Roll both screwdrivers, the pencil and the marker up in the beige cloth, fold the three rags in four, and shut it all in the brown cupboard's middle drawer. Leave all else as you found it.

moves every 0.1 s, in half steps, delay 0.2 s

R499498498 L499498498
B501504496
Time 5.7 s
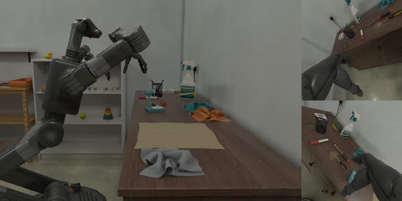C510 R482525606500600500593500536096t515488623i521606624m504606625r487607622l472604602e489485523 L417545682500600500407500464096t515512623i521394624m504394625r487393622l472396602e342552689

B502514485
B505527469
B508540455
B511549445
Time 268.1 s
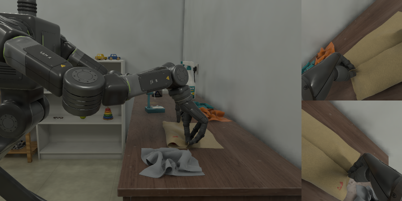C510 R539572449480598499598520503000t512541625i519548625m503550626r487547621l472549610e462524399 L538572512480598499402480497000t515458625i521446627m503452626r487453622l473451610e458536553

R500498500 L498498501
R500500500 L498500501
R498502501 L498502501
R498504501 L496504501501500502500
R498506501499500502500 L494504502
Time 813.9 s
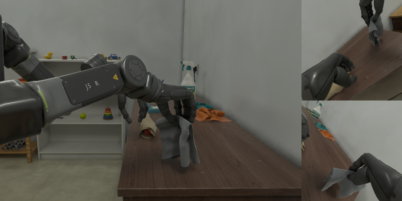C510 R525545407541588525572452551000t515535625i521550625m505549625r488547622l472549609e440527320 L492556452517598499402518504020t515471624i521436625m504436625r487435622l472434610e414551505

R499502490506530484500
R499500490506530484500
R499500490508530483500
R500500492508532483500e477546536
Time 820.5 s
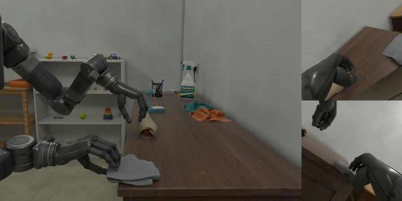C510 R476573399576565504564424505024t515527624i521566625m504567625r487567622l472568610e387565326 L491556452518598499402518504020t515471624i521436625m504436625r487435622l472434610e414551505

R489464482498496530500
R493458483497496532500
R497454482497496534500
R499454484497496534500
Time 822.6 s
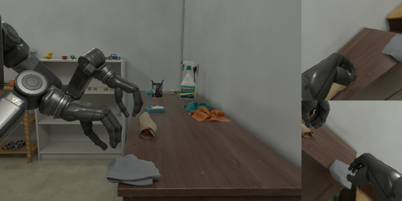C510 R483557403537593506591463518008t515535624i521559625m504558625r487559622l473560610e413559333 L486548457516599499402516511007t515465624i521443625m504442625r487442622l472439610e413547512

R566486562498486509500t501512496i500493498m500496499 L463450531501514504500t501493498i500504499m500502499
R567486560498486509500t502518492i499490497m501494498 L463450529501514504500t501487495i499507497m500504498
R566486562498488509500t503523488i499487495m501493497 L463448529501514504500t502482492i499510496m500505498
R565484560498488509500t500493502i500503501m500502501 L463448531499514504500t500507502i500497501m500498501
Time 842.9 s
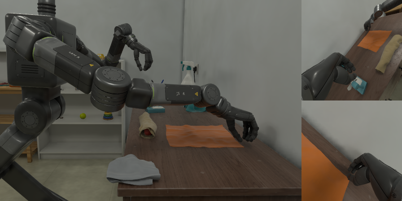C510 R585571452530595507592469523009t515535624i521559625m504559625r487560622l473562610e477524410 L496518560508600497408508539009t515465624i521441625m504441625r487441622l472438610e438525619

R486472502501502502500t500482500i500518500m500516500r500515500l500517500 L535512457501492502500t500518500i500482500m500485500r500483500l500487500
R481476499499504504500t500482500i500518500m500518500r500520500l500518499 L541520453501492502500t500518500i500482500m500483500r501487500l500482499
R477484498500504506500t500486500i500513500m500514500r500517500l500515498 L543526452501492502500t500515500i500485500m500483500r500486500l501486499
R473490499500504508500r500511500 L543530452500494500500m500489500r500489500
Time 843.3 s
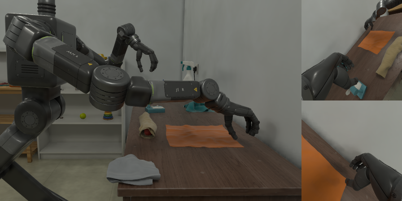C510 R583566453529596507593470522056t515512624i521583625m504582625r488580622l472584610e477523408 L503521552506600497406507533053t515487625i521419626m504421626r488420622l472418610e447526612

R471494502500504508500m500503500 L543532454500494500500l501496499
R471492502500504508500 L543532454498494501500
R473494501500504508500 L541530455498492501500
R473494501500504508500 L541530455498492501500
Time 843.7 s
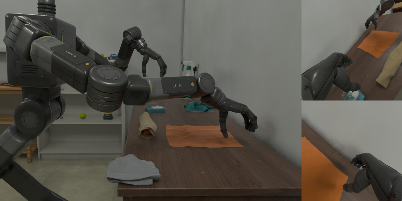C510 R578565453524597506595475519072t515503624i521590625m504590625r488591622l472592608e475523405 L512527543505600497405505529072t515496625i521410626m504410625r487409622l473408608e455530604

R471494500500504508500l500499500 L543530454498492501500
R471492500500504508500 L544532456500494500500
R473494499500504508500l500499501 L542532457500494500500
R473494501500504508500 L542530457498494501500
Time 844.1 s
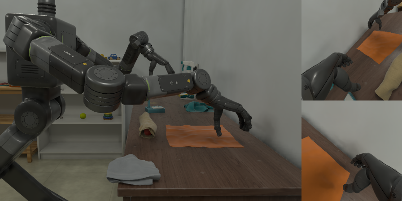C510 R573564453519598506597480516072t515503624i521590625m504590625r488591622l472591608e474523402 L520534534504600497403505525072t515497625i521410626m504410625r487409622l473408608e460532596

R473494501500504508500 L544530456499492502500
R471492502500504508500l500501500 L544530456499492502500
R471492502500504508500 L543532454500492500500
R471492502500504508500 L541532455498494501500
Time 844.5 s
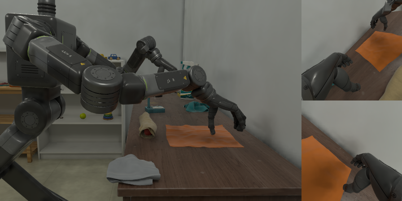C510 R568563453514599506598486514072t515503624i521590625m504590625r488591622l472591609e473523400 L529540526502600496402503520072t515497625i521410626m504410625r487409622l473408608e465534587

R473494501500504508500 L542530457498494501500
R473494501500504508500 L542530457498494501500
R473494499498506509500e500490492 L544532456500492500500
R471492502498504509500 L544532456500492500500
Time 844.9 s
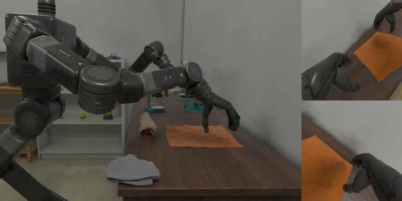C510 R562562453509599506599491511072t515503624i521590625m504590625r488591622l472591608e472523399 L538547517501600496401502516072t515497625i521410626m504410625r487409622l473408608e469535578

R473492501500504508500 L542530457498492501500
R474496503500504508500 L540532457498494501500
R475504501500504506500 L535538463498494501500
R480514502499502504500 L530546468
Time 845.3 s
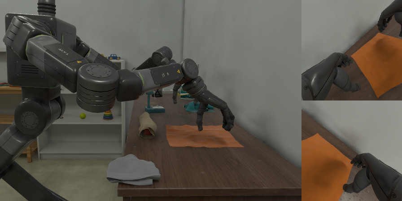C510 R557562453503600505600497508072t515503624i521590625m504590625r488591622l472591608e471521397 L546553509500600495401501511072t515497625i521410626m504410625r487409622l473408608e472535568

R484528502 L524554476
R487534506501500502500 L518560482
R489536505 L513558486
R490532503 L511550488
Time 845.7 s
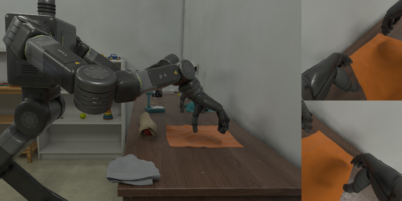C510 R554565453501600505600498507072t515503624i521590625m504590625r488591622l472591608e470524397 L551562504500600495400501509072t515497625i521410626m504410625r487409622l473408608e472536562

R494524502 L508534491
R496514501 L505522496
R497506503
L498502501
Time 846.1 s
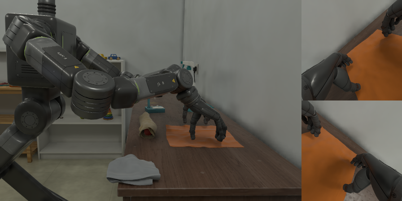C510 R553572453501600505600499507072t515503624i521590625m504590625r488591622l472591608e469526397 L554572501500600495400501509072t515497625i521410626m504410625r487409622l473408608e471538559

hold
hold
hold
hold
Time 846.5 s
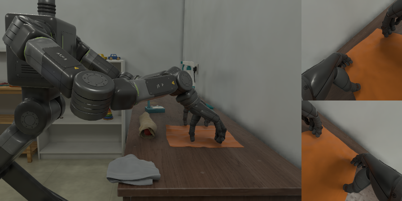C510 R553572453501600505600499507072t515503624i521590625m504590625r488591622l472591608e469526397 L554572501501600495400501509072t515497625i521410626m504410625r487409622l473408608e471538559

hold
R501496502 L499496504
hold
R499496504
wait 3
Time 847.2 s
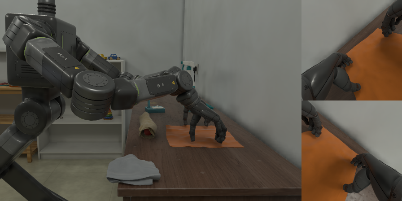C510 R553572454501600505600499507072t515503624i521590625m504590625r488591622l472591608e469526397 L554572501501600495400501509072t515497625i521410626m504410625r487409622l473408608e471538559

R498502501 L496502501
R498508501 L498510501
R499516502 L498516501
R499518502 L498518501
R499516502 L498516501
R497510503 L498512501
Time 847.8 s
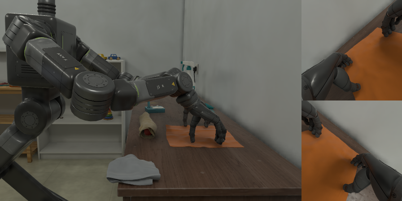C510 R553574454501600505600499507072t515503624i521590625m504590625r488591622l472591608e468527398 L554574501501600495400501509072t515497625i521410626m504410625r487409622l473408608e471539559

R497512503500500500500 L496514501
L499512502
R498510501t501500501 L499510502
hold
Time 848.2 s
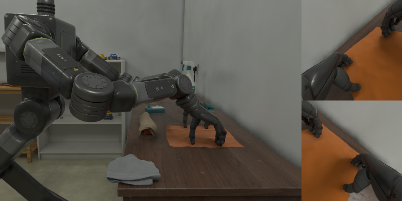C510 R553575454502600505600498507072t514503624i521590625m504590625r488591622l472591608e468528398 L554575501501600495400502509072t514497624i521410626m504410625r487409622l473408608e471539558

Rm500501501 Lt501500500
R496510501
Lm501499501
R496508501 L497508503t501499500
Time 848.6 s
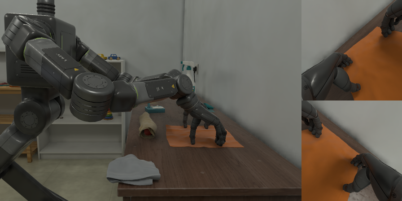C510 R554575454501600505600498507072t515503625i521590625m504590625r488591622l472591608e469528398 L554575501501600495400502509072t515497624i521410626m504410625r487409622l473408608e471539558

Rm500502501
hold
Lm500499500
hold
L498508501
Rt501501499 Lm500499501
hold
Ri500496500m500498500r500498500l500497501 Lt500496500i500502500m500502501r500502500l500502501
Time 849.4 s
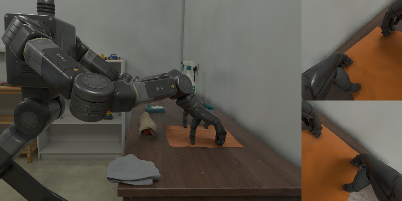C510 R554575454502600505600498507072t515503625i521590625m504590626r488591622l472591608e468528398 L554575501501600495400501509072t515497624i521410626m504410625r487409622l473408608e471539558

Rt500506500i500494500m500495500r500496500l500495501 Lt500494500i500504500m500505500r500504500l500505501
Rt500507501i500494500
R496510501i500494500m500495500r500496500 Lt500494500i500504500m500505500r500504500l500505500
Rt500507500i500495500m500495500r500496500 L499510502t500494500i500504500m500505500r500504500l500505500
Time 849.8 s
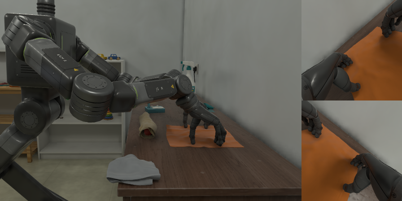C510 R554575454502600505600498507066t515505624i521585625m504587625r488587622l473584611e468528398 L554575501501600495400502509067t515495624i521413626m504412625r488412622l473412609e471539558

Rt500505500i500495500m500495500r500496500l499503498 Lt500494500i500504500m500505500r500504500l500505500
R498508501t500505500i500495500m500495500r500495500l499503498 L499508502t500494501i500504500r500505500l500505500
Rt500506500i500495500m500495500r500495500l499503498 Li500505500m500505501r500505500l500505500
Ri500495500m500495500r500495500l499508498 Li500505500r500505500l500505500
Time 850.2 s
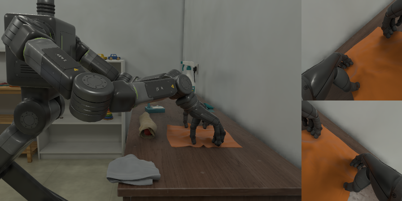C510 R553575454501600505600498507057t515508624i521578625m504582625r488582622l473583611e468528398 L554575501501600495400501509059t515492624i521418626m504417625r488418622l473419609e471539558

Ri500495500m500495500r500495500 L499510502i500505500m500505500r500505500l500505500
Rt500506500i500496500m500495500r500495500 Li500505500m500505500r500505500l500505500
Rt500506500i500496500m500496500r500495500 Li500505500m500505500r500506500l500505500
R499510502i500496500m500496500r500494500 L499508502i500506500m500505500r500506500l500505500
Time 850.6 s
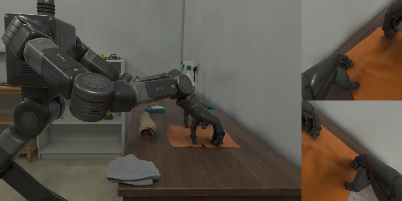C510 R553575454501600505600498507048t515511624i521572625m504577625r488575622l472590609e468528398 L554575501501600495400501509052t514491625i521425626m504422625r488424622l473426609e471539558

Rt500506500i500496500m500496500r500494500 Lt501501500i500506500m500505500r500506500l500505500
Ri500496500m500496500r500494500 Li500506500m500505501r500506500l500505500
R498508501i500496500m500496500r500494500 Li500506500m500505501r500506500l500505500
Rt500506500i500496500m500496501r500494500 L497510503i500506500m500505500r500506500l500505500
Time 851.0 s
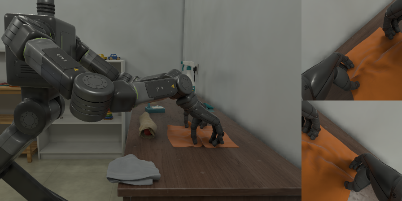C510 R553575454501600505600499507042t515512624i521567625m504572625r488568622l472591609e469528398 L554575501501600495400501509046t514491625i521432626m504428625r488432622l473432609e471539558

Ri500496500m500496501r500494500 L497510503i500506500m500505500r500506500l500505500
Rt500506500i500496500m500496500r500494500 Li500506500m500505500r500506499l500505500
Rt500505500i500495500m500496500r500494500 Li500506500m500505500r500506499l500505500
Rt500506500i500495500m500496500r500494500 Li500506500m500505500r500506500l500505500
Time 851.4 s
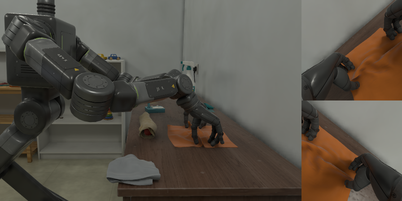C510 R554575454501600505600498507034t515516624i521562625m504568625r488561622l472591609e469528398 L554575501501600495400501509040t515491625i521439626m504434625r488440622l472438609e471539558

Ri500495500m500496500r500494500 Li500507499m500505500l500505500
Rt500506500i500495500m500496500r500494499 Li500507499m500504500r500505500l500505500
Rt500506500i500495500m500496500r500494499 Li500506500m500504501r500506500l500505500
Rt500507500i500495500m500496501r500495500 Li500504500m500504500l500505500
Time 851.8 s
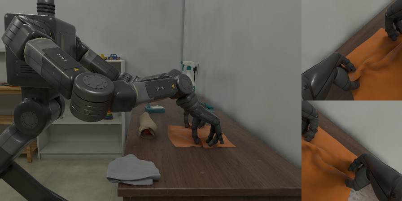C510 R553575454501600505600499507027t515518624i521557625m504563625r488554622l472591609e469528398 L554575501501600495400501509033t515491625i521446625m504439625r488445622l472444609e471539558

Rt500507500i500495500m500496501r500496500 Li500505499m500504500r500505500l500505500
Rt500507499i500495499m500496500r500496500 Li500505498m500504500r500504500l501504500
Rt500507500i500494499m500495500 Li500503499m500504500
Rt500507500m500495500 Lm500504501
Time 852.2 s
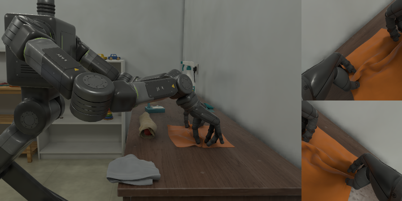C510 R554575454501600505600498507016t515523625i521551626m504558625r488548622l472591609e469528398 L554575501501600495400501509028t515491625i521452625m504444625r487451622l472450609e471539558

Rm500496500 Lm499504500
Rt500508500m500495500 Lm499504500
Rt500503499m500495500 Lm500504500
Rm500495500 Lt500490500i500498501m500500501
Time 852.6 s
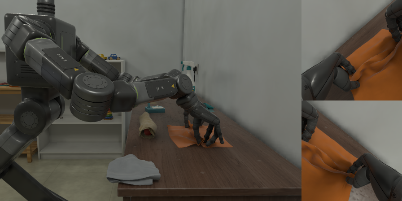C510 R553575454501600505600498507007t515528625i521547624m504552625r488547622l472591609e469528398 L554575501501600495400501510024t515491625i521453624m504450625r488453622l473451609e471539558

Rm500495500 Lt501482499i500501500m500499500
R496508499t500508499m500500499 Lt501477498i500504499m500500499
Rt501513498i499498499m500501499 Lt502478497i499506497m500502499
Rt501514497i499497499m500501499 Lt501484498i499505498m500504500
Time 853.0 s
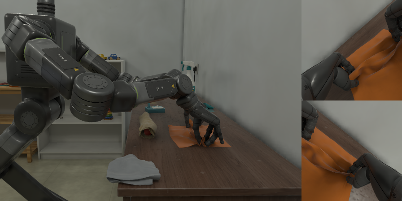C510 R553575454501600505600498507002t515530624i521547624m504548625r488547621l472591609e468528398 L554575501500600495400501509007t515475624i521455624m504451624r488453622l473451609e471539558

R498508501t501511497 Lt501491498
hold
Ri499495498m500499500 L499510502t501491498m500502500
R498508501t501509498
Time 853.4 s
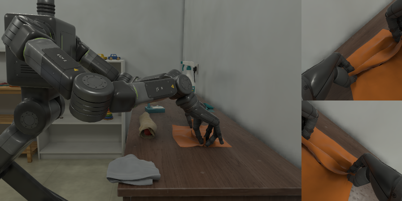C510 R553575454501600505600498507000t515535624i520549625m504549624r488547622l472591609e468528398 L554575501501600495400501509000t515470624i520455624m504455624r488453622l473451609e471539558

hold
R498510501i500494498 Lt501490498
Rm500498500
hold
Rt501509497
R498508501t501510497i499494497m500498499
hold
R498510501 L499510504
hold
L499508504
hold
R498508501
L499510502
hold
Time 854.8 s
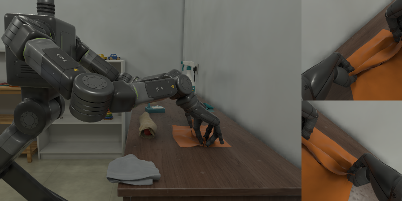C510 R553575454501600505600498507000t515534624i521547624m504548624r488547622l472591609e468528398 L554575501501600495400501510000t515470624i520455624m504455624r488453622l473451609e471539558

R498510501
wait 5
R498508501
hold
hold
L499508504
R496510501
hold
L499510502
hold
R498508501
hold
hold
Rt502516495i499492497m500497499l500499500 Lt501485496i500507497m501502499
Rt502519493i499490495m500496498 Lt502481494i499509496m501503498
hold
Rt502519493i498489495l500498501 Lt502481494
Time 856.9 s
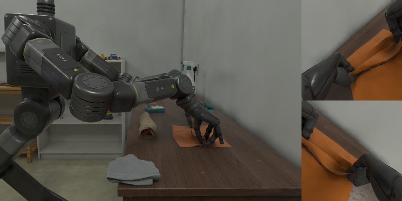C510 R553575454501600505600498507000t515535624i521548625m504548624r488547622l472589609e468528398 L554575501501600495400501509000t515470624i520455624m504455624r488453622l473451609e471539558

hold
R498508501
Rl501501500
hold
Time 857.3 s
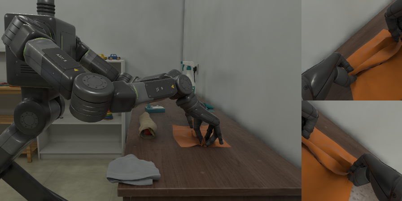C510 R553575454502600505600498507000t514536623i519549625m504548624r488547621l473588610e468528398 L554575501501600494400501509000t514469624i518455624m505455624r488453622l473451609e471539558

Lm500504498
R498506501 L499506504
R498502501500500500500 L499502504499498498500
R498492501499500498500 L500494506501498496500
R498480499500500494500 L500482506500500494500
R500466500502500491500 L499466504500500492500
R500456500501498489500 L497454503499500490500
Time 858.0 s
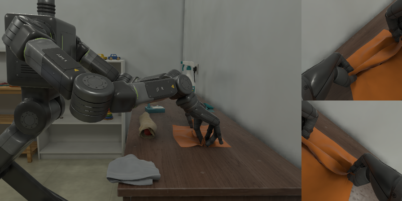C510 R554574454503600505600497507000t514536623i519549625m503548624r488547621l473588610e468528397 L554574501503600495400503509000t514469624i518454624m504455624r488453622l473451609e470540559

R500452500501498489500 L497450505499500488500
R500452500499498490500 L502452506499500488500
R504454501501500489500 L504456505499500488500
R509456502502498485500 L507458502498500484500
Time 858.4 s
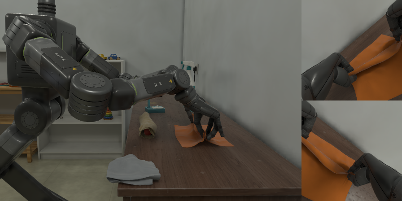C510 R554567454509599506599491507000t514536623i519549625m504548624r488547621l473588610e467526395 L554567502509599494401509509000t514469624i518454624m504455624r488453622l473451609e470539561

R513462501502498479500 L511462503498500478500
R516466499502498470500 L516464504498498471500
R521468500503500466500 L518468505499498467500
R523470502502500464500 L520470505496498466500
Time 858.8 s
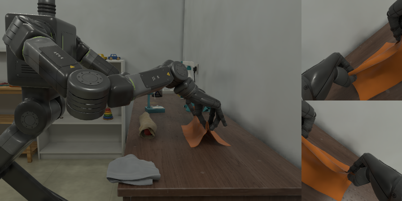C510 R557559454523597508597477508000t514536623i519549625m503548624r488547621l473588610e466526393 L557558502523597493403524508000t514469624i518454624m504455624r488453622l473451609e470539563

R523470502502500464500e486514496 L520472503496500464500
R523472502502498464500 L522472504496500464500
R523474500503498466500 L520474505498500465500
R521476500504498470500 L518476503498500470500e491510505
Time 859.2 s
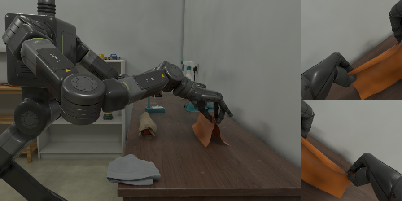C510 R563553454545589509589454508000t514536623i519549625m503548624r488547621l473588610e463528392 L563553502545589491411546507000t514469624i518454624m504455624r488453622l473451609e467542565

R515480502502500477500 L513480502497498476500e494506502
R511484501501500483500 L509488504498498484500
R505492503 L505494503499500490500
R502496501501500496500
